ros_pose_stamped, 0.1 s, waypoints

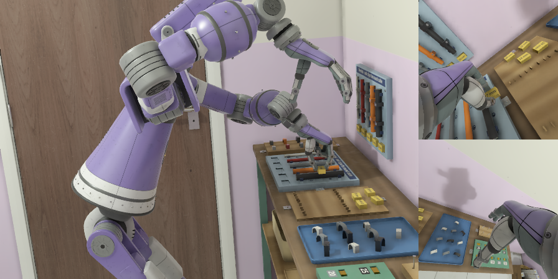R 422 -413 359, 0 0 -100, 96 -29 0, 96, tips 15 -12 123, 21 106 124, 4 106 125, -13 107 122. L 510 44 54, 0 0 -100, -100 7 0, 7, tips 15 -32 124, 15 -64 125, 7 -44 65, -10 -42 57. Base. Camera 154 -1756 626, 1 97 -25, 100 -3 -8
right_pose: {position: {x: 0.4224, y: -0.4134, z: 0.3590}, orientation: {x: -0.804, y: -0.595, z: -0.002, w: 0.001}}
right_gripper: {position: 0.0960}
right_thumb: {thumb_x: 0.0150, thumb_y: -0.0120, thumb_z: 0.1231}
right_index: {index_x: 0.0211, index_y: 0.1056, index_z: 0.1242}
right_middle: {middle_x: 0.0040, middle_y: 0.1063, middle_z: 0.1253}
right_ring: {ring_x: -0.0125, ring_y: 0.1067, ring_z: 0.1216}
left_pose: {position: {x: 0.5095, y: 0.0441, z: 0.0536}, orientation: {x: -0.682, y: 0.731, z: -0.002, w: 0.002}}
left_gripper: {position: 0.0070}
left_thumb: {thumb_x: 0.0155, thumb_y: -0.0319, thumb_z: 0.1238}
left_index: {index_x: 0.0153, index_y: -0.0639, index_z: 0.1248}
left_middle: {middle_x: 0.0068, middle_y: -0.0439, middle_z: 0.0654}
left_ring: {ring_x: -0.0101, ring_y: -0.0415, ring_z: 0.0573}
base: {forward: 0.0000, left: 0.0000, turn_left: 0.000}

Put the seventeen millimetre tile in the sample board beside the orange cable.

right_pose: {position: {x: 0.4220, y: -0.4147, z: 0.3581}, orientation: {x: -0.803, y: -0.596, z: 0.002, w: 0.002}}
right_thumb: {thumb_x: 0.0149, thumb_y: -0.0120, thumb_z: 0.1231}
left_pose: {position: {x: 0.4419, y: 0.1164, z: 0.0536}, orientation: {x: -0.697, y: 0.717, z: -0.001, w: 0.000}}
left_gripper: {position: 0.0000}
left_thumb: {thumb_x: 0.0165, thumb_y: -0.0440, thumb_z: 0.1203}
left_index: {index_x: 0.0170, index_y: -0.0522, index_z: 0.1215}
left_middle: {middle_x: 0.0068, middle_y: -0.0444, middle_z: 0.0630}
left_ring: {ring_x: -0.0101, ring_y: -0.0432, ring_z: 0.0556}
base: {forward: -0.0002, left: -0.0001, turn_left: 0.000}
